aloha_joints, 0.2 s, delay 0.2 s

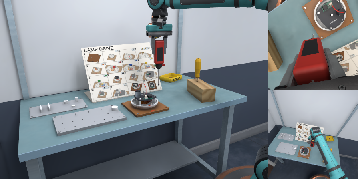R joints 17 -7 96 -1 90 47, 566 -159 257, 0 -1 -100, 90 44 0, 42. Base. Camera 369 840 410, 29 -90 -32, -95 -30 -3
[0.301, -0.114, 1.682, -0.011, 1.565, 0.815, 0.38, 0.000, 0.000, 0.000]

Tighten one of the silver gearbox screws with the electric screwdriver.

[0.217, -0.030, 1.624, -0.006, 1.536, 0.900, 0.29, 0.000, 0.000, 0.000]
